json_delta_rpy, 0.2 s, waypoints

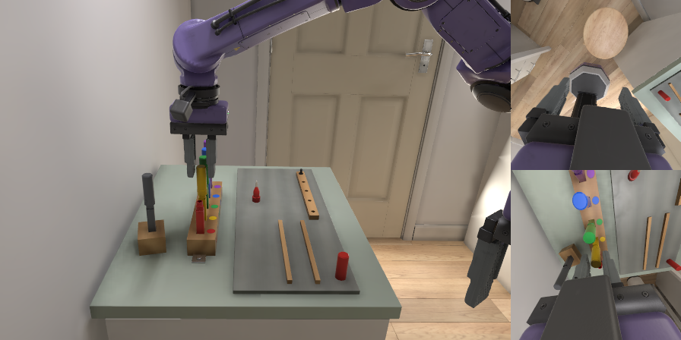R 535 -524 137, 0 0 -100, -82 57 0, 26. L 475 -6 165, 0 0 -100, 0 -100 0, 94. Camera 834 57 421, -54 -74 -40, -82 58 3

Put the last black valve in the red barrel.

{"right": {"position": {"x": -3.8, "y": -1.2, "z": 25.7}, "rotation": {"roll": 0.0, "pitch": 0.0, "yaw": 0.5}, "grip": 0.34}, "left": {"position": {"x": 0.1, "y": -0.4, "z": -0.4}}}
